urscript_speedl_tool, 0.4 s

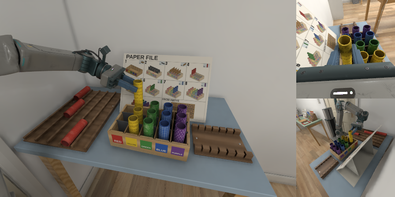R -50 240 465, 90 37 -23, -26 1 -97, 29. Camera 427, 0 54 84, 100 1 0

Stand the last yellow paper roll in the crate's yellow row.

speedl(in_tool([0.000, 0.002, 0.027, -0.01, 0.01, -0.03]), a=5)
rq_move(203)
